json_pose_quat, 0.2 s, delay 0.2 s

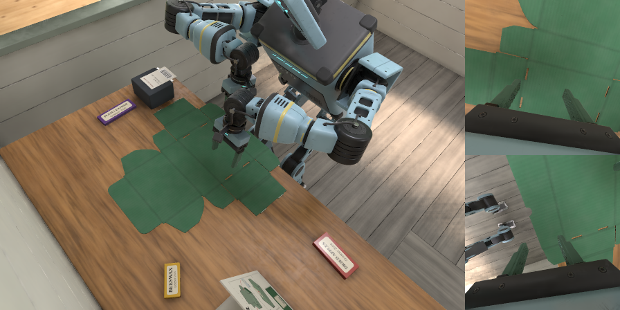R 398 -52 84, 9 -1 -100, 99 -9 9, 60. L 563 80 69, 21 1 -98, 0 -100 0, 84. Base. Camera 1018 525 939, -44 -40 -81, -73 67 7
{"right": {"position": [0.398, -0.052, 0.084], "rotation": [0.035, 0.736, 0.675, 0.030], "gripper": 0.060}, "left": {"position": [0.563, 0.080, 0.069], "rotation": [0.002, -0.995, -0.002, -0.104], "gripper": 0.084}, "base": [0.000, 0.000, 0.000]}

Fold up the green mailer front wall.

{"right": {"position": [0.404, -0.035, 0.042], "rotation": [0.036, 0.703, 0.709, 0.035]}, "left": {"position": [0.564, 0.076, 0.041], "rotation": [0.002, -0.995, -0.002, -0.105]}}
